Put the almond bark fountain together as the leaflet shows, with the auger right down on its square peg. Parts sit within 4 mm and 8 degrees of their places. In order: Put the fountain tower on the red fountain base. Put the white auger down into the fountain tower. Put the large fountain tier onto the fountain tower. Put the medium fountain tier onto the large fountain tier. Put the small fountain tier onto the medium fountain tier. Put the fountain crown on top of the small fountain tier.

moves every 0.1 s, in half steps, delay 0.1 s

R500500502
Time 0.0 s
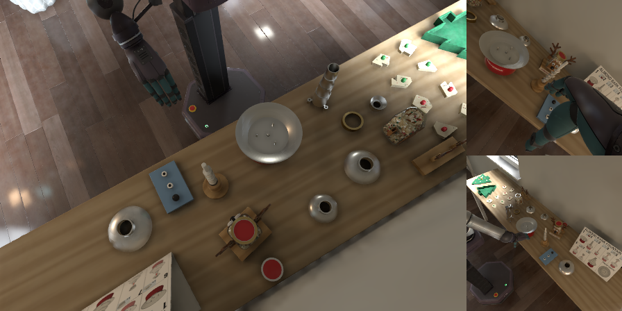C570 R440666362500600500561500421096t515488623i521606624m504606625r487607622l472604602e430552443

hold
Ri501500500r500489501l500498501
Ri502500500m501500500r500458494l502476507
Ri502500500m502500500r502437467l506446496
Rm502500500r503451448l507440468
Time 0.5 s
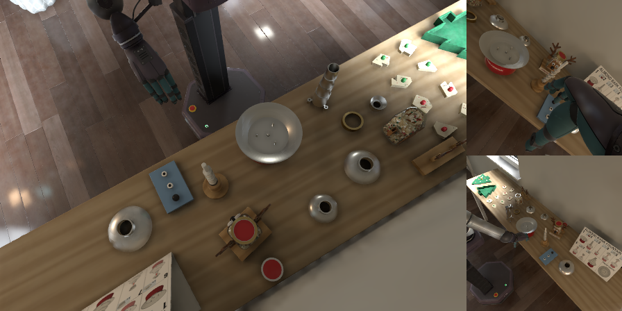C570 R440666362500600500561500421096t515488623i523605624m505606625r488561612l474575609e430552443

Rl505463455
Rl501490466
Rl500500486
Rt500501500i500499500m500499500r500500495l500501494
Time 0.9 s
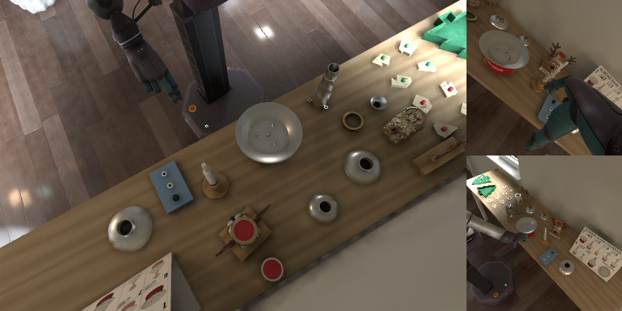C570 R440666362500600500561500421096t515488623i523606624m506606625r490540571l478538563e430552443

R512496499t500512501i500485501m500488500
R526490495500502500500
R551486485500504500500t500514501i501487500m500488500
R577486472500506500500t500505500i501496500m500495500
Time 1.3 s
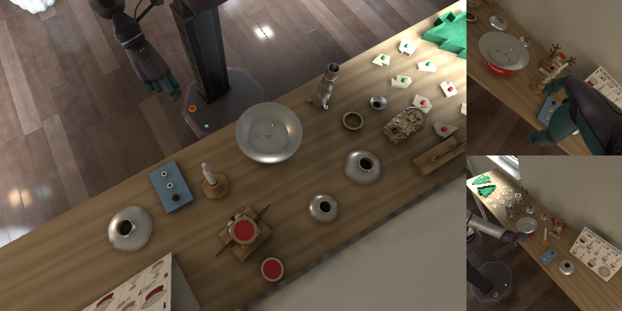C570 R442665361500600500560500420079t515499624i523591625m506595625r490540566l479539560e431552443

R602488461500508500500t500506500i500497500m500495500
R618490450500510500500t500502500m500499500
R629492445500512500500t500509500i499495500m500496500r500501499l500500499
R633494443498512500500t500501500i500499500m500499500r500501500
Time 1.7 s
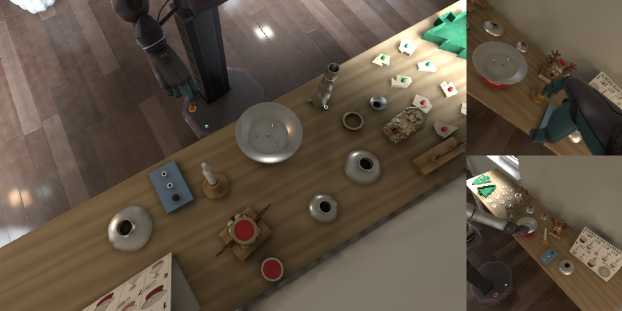C570 R460664353500600501556501417066t515507624i523586625m506590625r490540566l478539560e439550437

R635496445498514500500t500508500i500497500m500495500r500500499
R636498449498516500500t500497500i500502500m500499500r500500501
R638500455498516500500t500497500i500502500l501500501
R638500463498518500500
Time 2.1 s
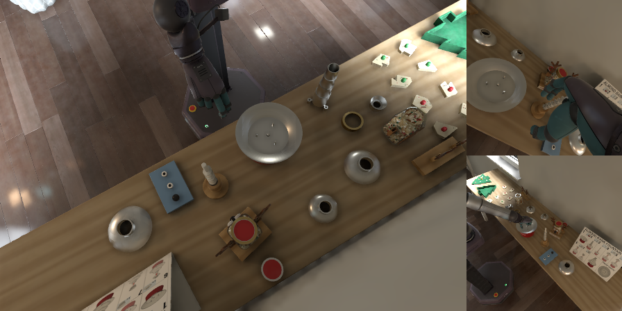C570 R482664344500600500549500413063t515508625i523586625m506587625r490540566l479539559e452550428

R641500473498518500500
R643502483500518500500e627506485
R646504496500518500500r500500499e630508497
R645506513500518500500e633510513
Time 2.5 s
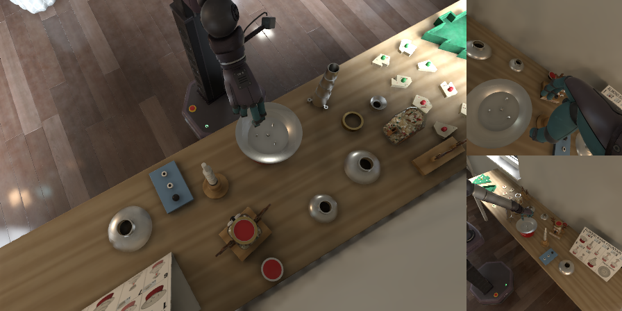C570 R502664340500600501541501409065t515506624i523587625m506587625r490540567l479539560e467551425

R642506529498518500500e638510533
R637506545498518500500e635512551
R629506561498518498500e630516569
R618506576500516498500e625518586
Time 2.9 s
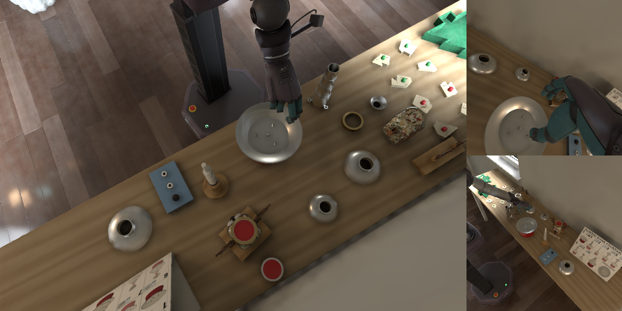C570 R525666344499600500532501405066t515506625i523587625m506587625r490540566l479539560e488552428

R609506589500516498500e617522600
R601508599500516500500e606524613
R596510609498516500500e592528621
R590510616498514500500e579532626
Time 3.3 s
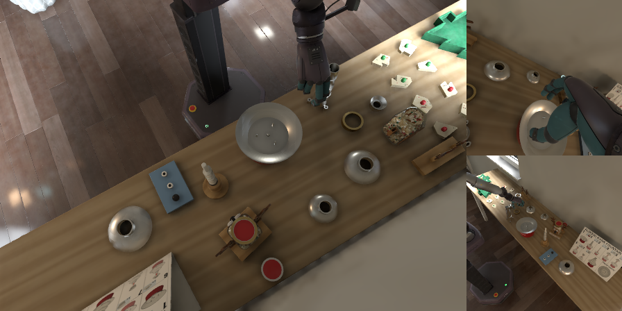C570 R543667358500600501522501403066t515506625i523587625m506587625r490540566l479539560e508555443

R584510616500512500500
R576510610500510500500
R567510597500508500500
R554510573500506500500
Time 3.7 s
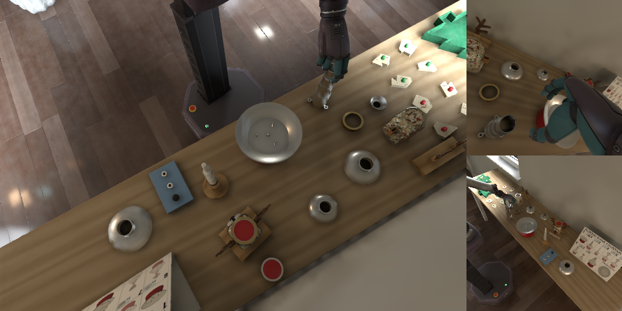C570 R557669376500600500515500401066t515506625i523587625m506587625r490540566l479539560e519560462

R541508550
R523504527
hold
hold
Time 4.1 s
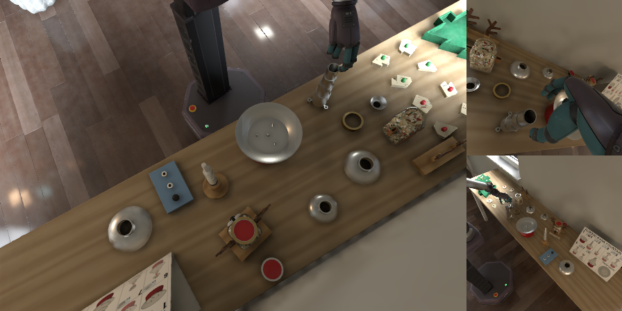C570 R564670384500600500513500401066t515506625i523587625m506587625r490540566l479539560e523565472

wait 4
R494498500
hold
hold
hold
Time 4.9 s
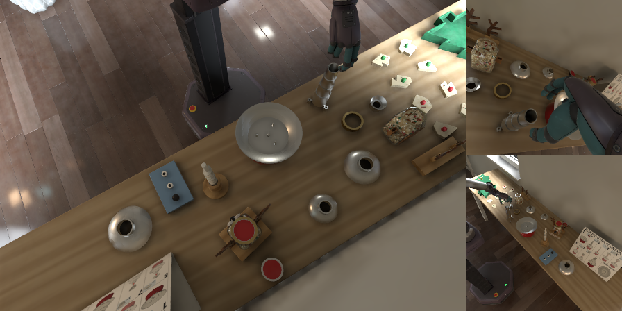C570 R564670384500600500513500401066t515506625i523587625m506587625r490540566l479539560e523564472

R496514500t500503500i500496500m500496500
R494530500t500505500i500495500m500495500
R494550500i500495500m500495500
R494560500t500504500i500496500m500495500
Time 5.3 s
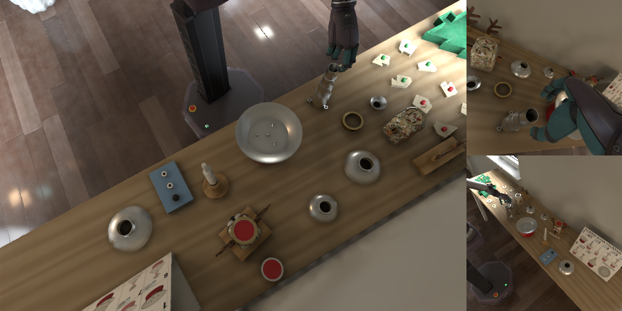C570 R564674384500600500514500401057t515510625i523582625m506583625r490540566l479539560e525566472

R494566500t500504500
R494568500t500509499i500496500m500496499r500500499l500500499
R494560500t500502500i500499500m500499500r499500500
R496548500
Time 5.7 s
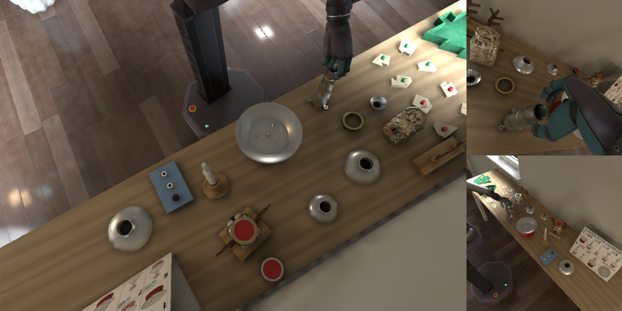C570 R563685384500600500513500401046t515517624i523579625m506578625r490540566l479539559e531572470

R498530502r500500501
hold
hold
hold
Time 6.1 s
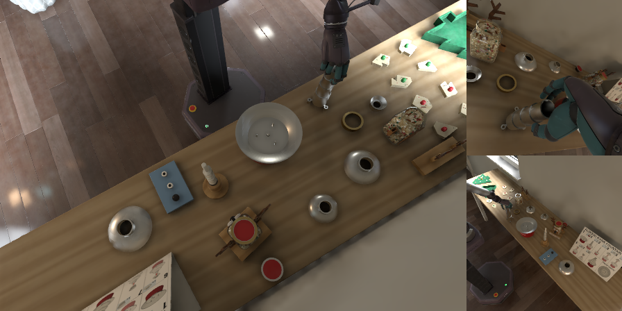C570 R563689384500600500513500401049t515515625i523579625m506579625r490540566l479539559e533575469

hold
Rt500505500i500495500m500495500
hold
Rt500505500i500495500m500495500
Rt500505500i500495500m500495500
Rt500504500i500495500m500495500
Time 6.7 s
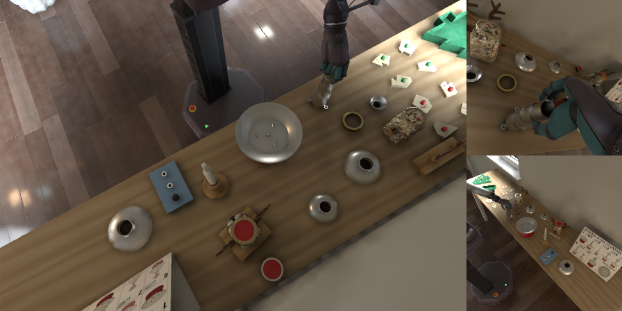C570 R563689384500600500513500401039t515520625i523574625m506574625r490540566l479539559e533575469

Rt500504500i500495500m500495500
Rt500505500i500495500m500495500
R496498500t500500499i500495500m501500500
Rt500505499i500498499m500498499
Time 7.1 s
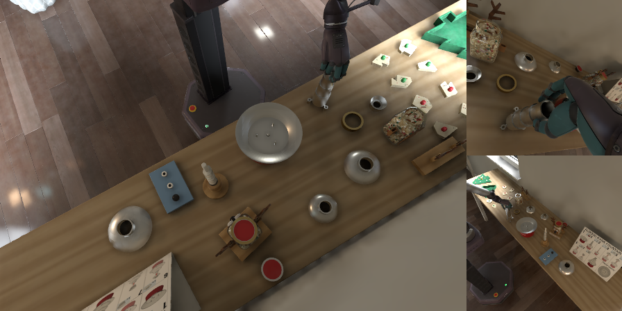C570 R563689384500600500513500401031t515522624i524568626m506570626r490540566l479539559e533575469

Rt501513497i499495498m500494497r500500497l500500499
Rt502520495i499493498m500490497l501500497
Rt501516496i499494498m500492497r500500497
R498492500i499493498r500500497l501501497
R498482500m500491497r500500497
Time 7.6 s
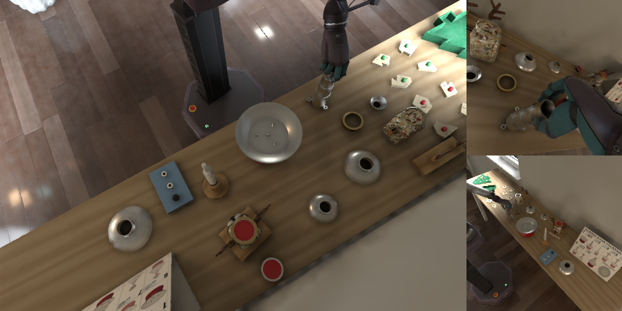C570 R563689384500600500513500401028t515525624i524568625m506569625r490540563l479539556e533575469

R498466500t501516496r500500497l500500498
R496452500r500500497l500500498
R496444500t501518496i499492498l500500498
R496446500t501520495i499491498m499489497r500501497l500501498
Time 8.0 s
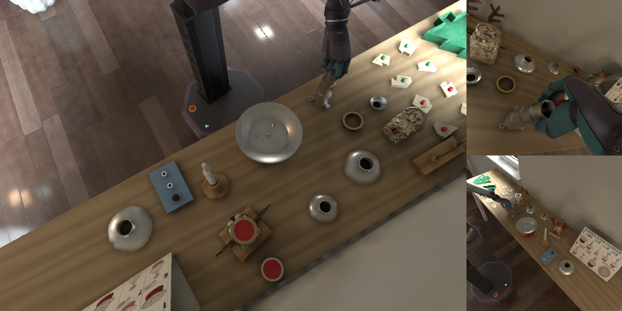C570 R563684384500600500513500401028t515525624i524568625m506569625r490540559l479540554e530571470

R498456500t502521494i499490498m499489496
R498472500l500501499
Rr499501499l500501499
hold
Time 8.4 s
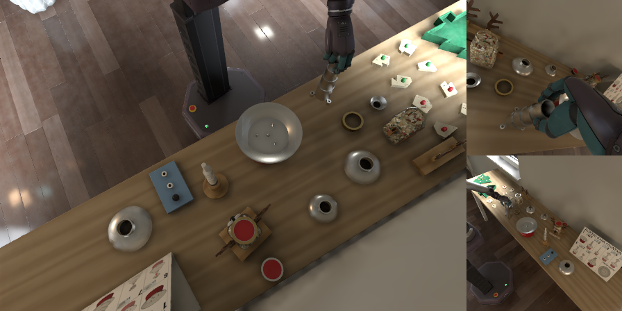C570 R563678384500600500513500401027t516525624i524567625m505569625r490541557l479541552e527568471

hold
Rt501520494r500502499
R496496500
R490484495
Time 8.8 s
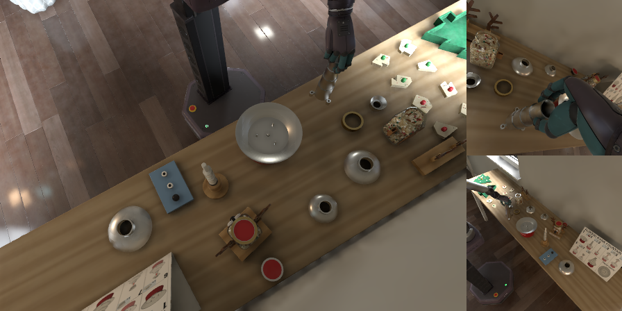C570 R563678384500600500513500401027t516525624i524567625m505569625r490543556l478541551e527568471

R481470487
R469448476
R458430466500498500500
R446410457500496500500
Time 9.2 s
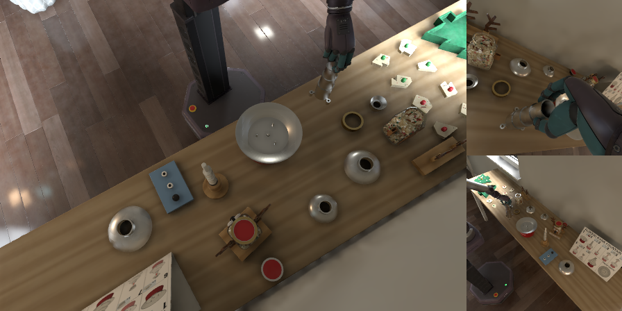C570 R561673382500600500514500401027t516525624i524567625m505569625r490543556l478541551e522563469

R437400449500494498500
R429398442500494498500
R423402438500494498500
R416414430500494500500
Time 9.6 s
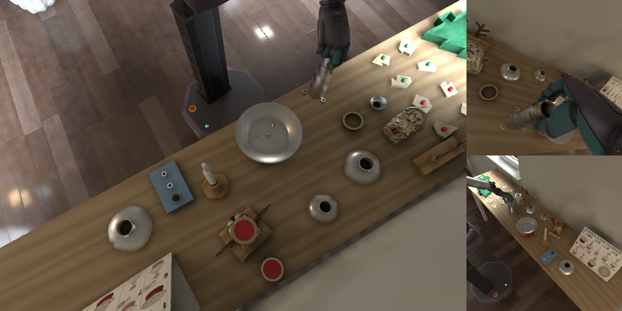C570 R551657373501600500516500401027t516525624i524567625m505569625r490543556l478541551e508553463

R410426425500494500500
R404450419500492500500
R397472415500492498500
R397502415
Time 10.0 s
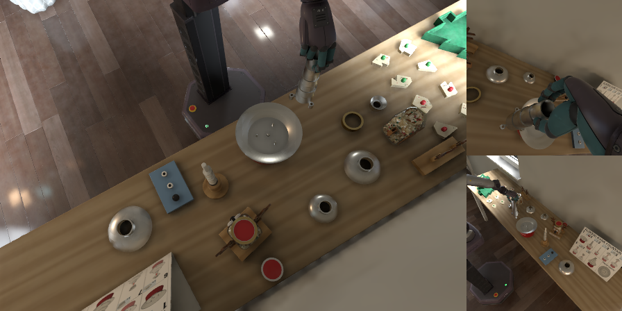C570 R537647361501600500520500402027t516525624i524567625m505569625r490543556l478541551e495548454

R400526417498494498500
R408544425
R418550434
R433544449500498500500
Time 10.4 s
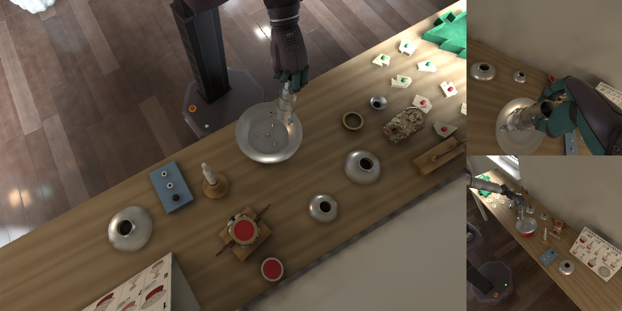C570 R521651348501600500524500403027t516525624i524567625m505569625r490543556l478541551e490548441

R452534462t500520494i498490497m501489496
R471520479
R486508491
hold
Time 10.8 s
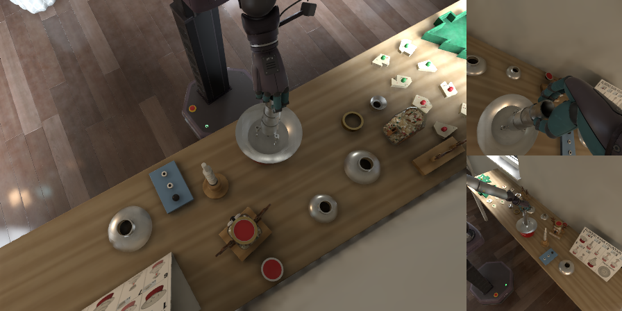C570 R514657342501600500524500403028t515525624i524567625m506569625r490543556l478541551e487550434

hold
hold
R498508502
R498520502498502502500
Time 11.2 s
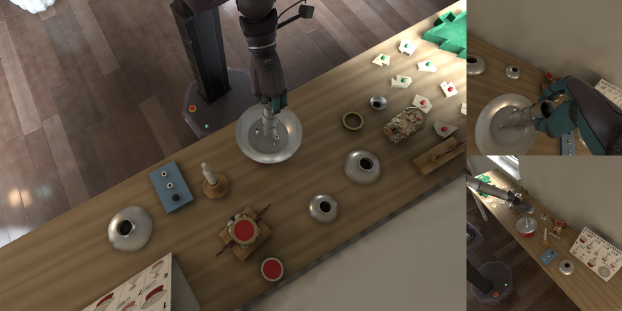C570 R513657342501600500524500403028t515525624i524567625m506569625r490543556l478541551e487550434

R498528502
R498530502
R498526502
R496524502
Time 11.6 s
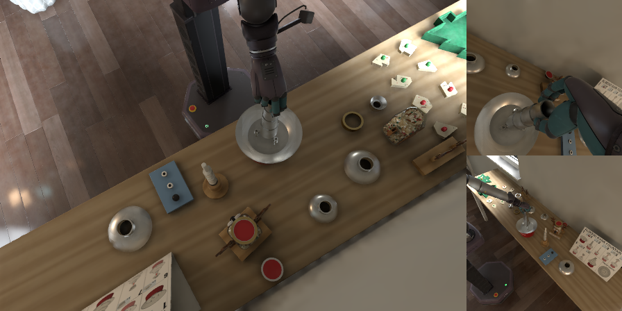C570 R514662342500600500523499403028t515525624i524567625m506569625r490543556l478541551e489551432

R498522502
R498522500
R498520500
R498518500
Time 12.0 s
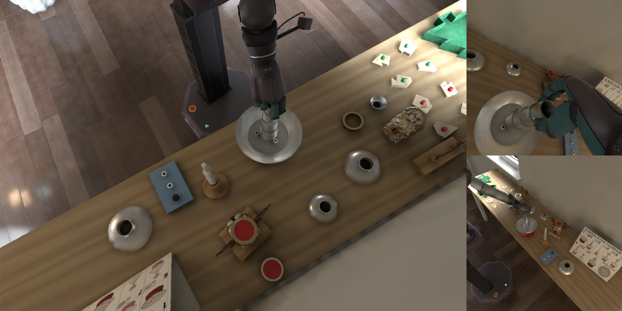C570 R513665342500600500524500403028t515525624i524567625m506569625r490543556l478541551e489552430

R498512502500500500500
hold
hold
hold
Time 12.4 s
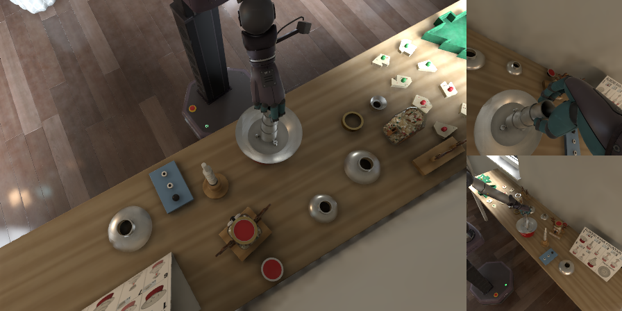C570 R514668342500600500523500403029t515524624i524567625m506569625r490543556l478541551e490553428

hold
Rt501510498i499495499m500494498
Rt500501500i500500501m500499500
R498498500t500498500i500502500m500502500
R498494500t500496500i500504500m500504500
R498478500t500491500i500511500m500511500r500499502l500499501
R496462500t500488500i500513500m500511500r500500504l501497503
R490446495498498504500t500492500i500509500r500499504l500498505
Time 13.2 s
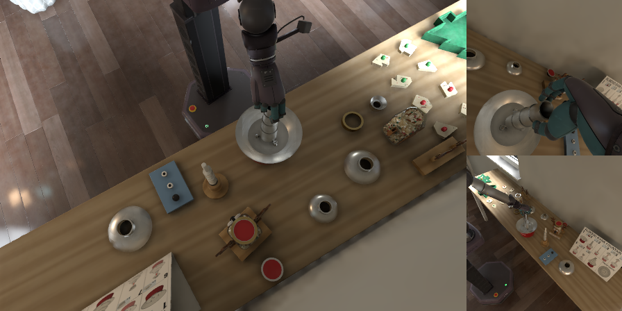C570 R513666341500600500523500403044t515517624i524575626m506577626r490543557l478541552e490553429

R481442487499496510500t500497500l500499503
R466454472495490522500r500497504l500500502
R456474462492486532500r500498504l501500502
R450494457488482539500r500499505
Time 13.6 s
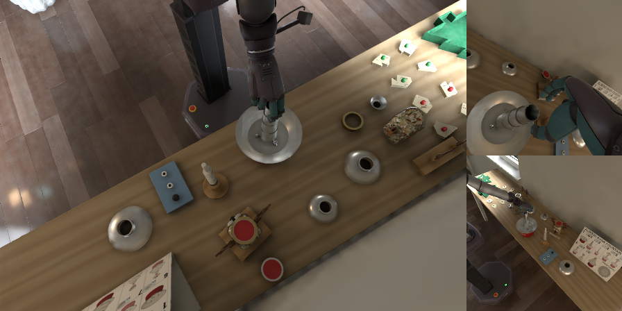C570 R509658338491600497528500404055t515512624i524581626m506582625r490540563l478539556e491551433

R450504457486482541500r500500502l501500502
R452510460484480541500r500500502l500500502
R454512462482480543500
R456516464480480541500
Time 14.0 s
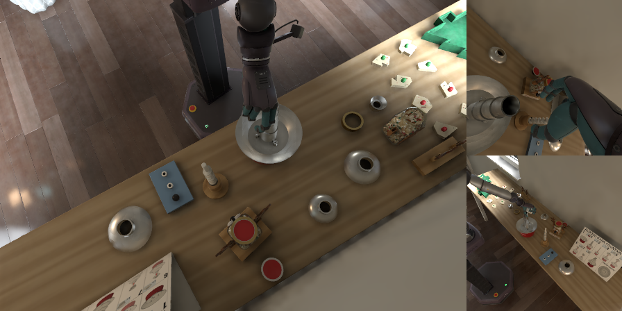C570 R500659330469594487538500407055t515512625i524581626m506582625r490540566l479539559e498555431

R458516464480480541500l500500501
R458518466478480541500
R456520466478480541500
R454522466476480539500
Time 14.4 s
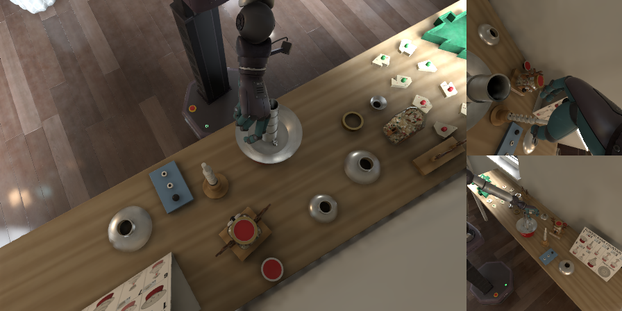C570 R493661324450582473548500412055t515512625i524581626m506582625r490540566l478539560e509561429

R452522462476480537500
R450524463476482535500
R448524463478484531500
R454522466481486525500
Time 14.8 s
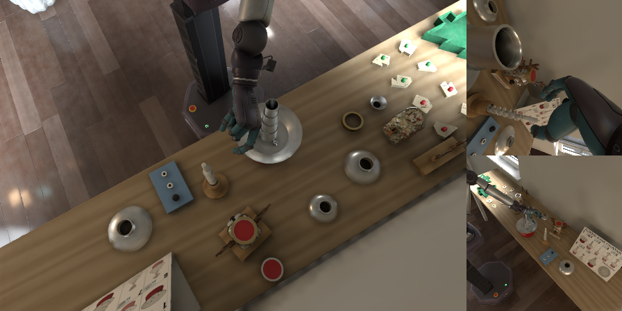C570 R485665317438566457557500418055t515512625i524581626m506582625r490540566l478539560e522573426

R460518470485490519500
R473510481
R484504491494496506500
R492500498498498502500
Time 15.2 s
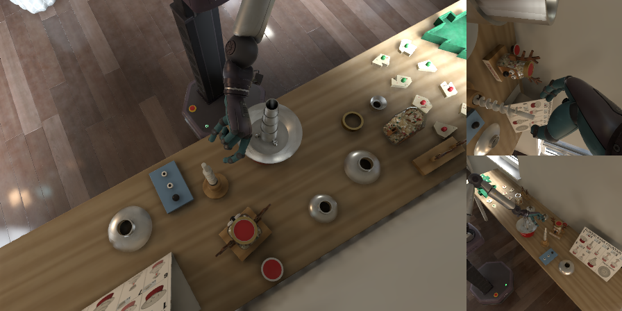C570 R480667313435558450561500421055t515512625i524581626m506582625r490540566l478539560e526581422

R496500500
hold
hold
R490506495t500512500i500488500m500488500
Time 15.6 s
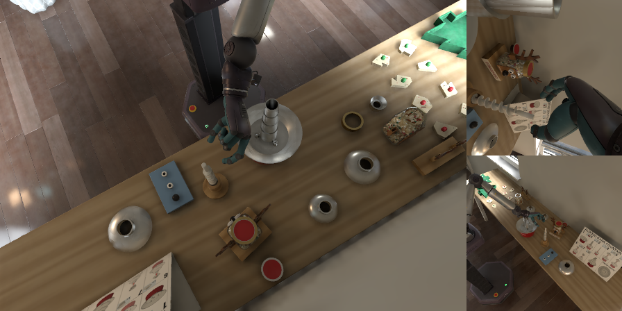C570 R479667313435557450561500421055t515512625i524581626m506582625r490540566l478539560e526581422

R481514485
R469524476t500511500i500493500m500492500
R463530472t500505499i499497499m500497499r500500499
R458532470t500502500i500498500m500498500r500501500
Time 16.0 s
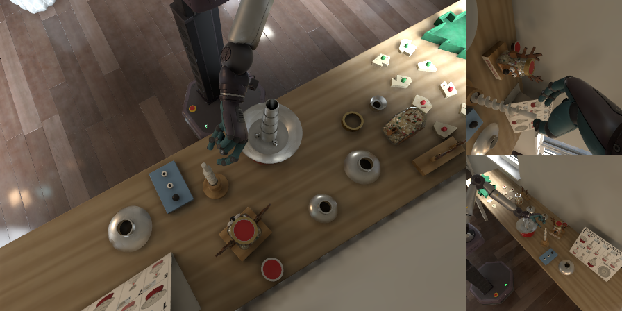C570 R476670309435557450561500421031t515524624i524570625m506571625r490540566l478539560e524583417

R460532470t500505499i499495499m500496499r500500499l501500499
R465528474t500499500i500501500m500500501r500500501l501500500
R471522479t500499500i500500501m500499500r500500501
R481514489i500501500m500501500r500500501
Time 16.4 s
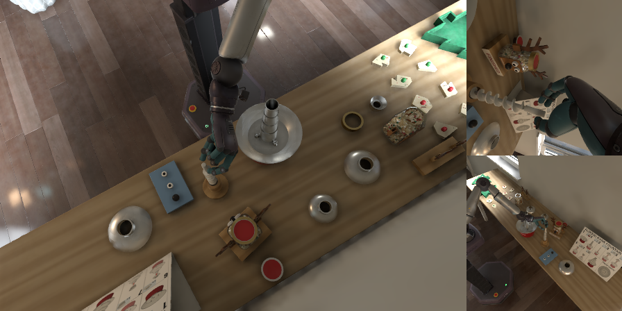C570 R470675305435557450561500421028t515526624i524569625m506569626r490540566l479539559e521587409

Ri500499500
R496500500r500500499
hold
Rm500499500
hold
Rt500504500i500495500m500495500
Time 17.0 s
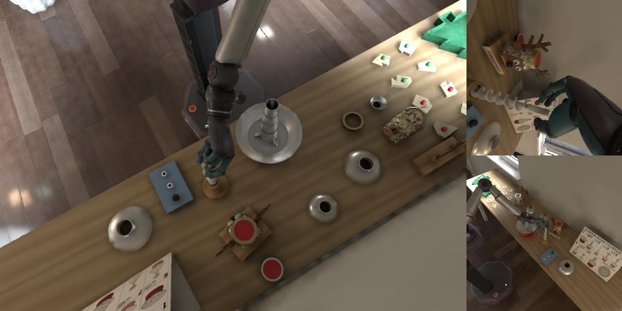C570 R469676304435558450561500421028t515525624i523568625m506568625r490540566l479539560e520588408

hold
Rt500504500i500495500m500495500
Rt500504500i500495500m500495500
Rt500504500i500495500m500495500
